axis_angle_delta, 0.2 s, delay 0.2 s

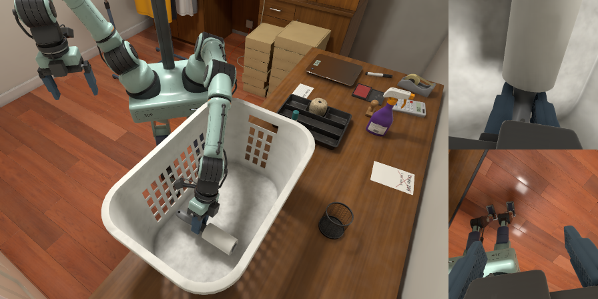R 298 -266 383, 0 0 -100, 0 -100 0, 94. L 613 22 52, 25 -25 -94, 67 -65 35, 24. Camera 1023 20 865, -65 13 -75, 20 98 0

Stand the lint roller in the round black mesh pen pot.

right position: 0.0 0.0 0.0
left position: -1.7 2.7 11.5; rotation: -0.67 -0.10 0.73 9.8; gripper: 0.0
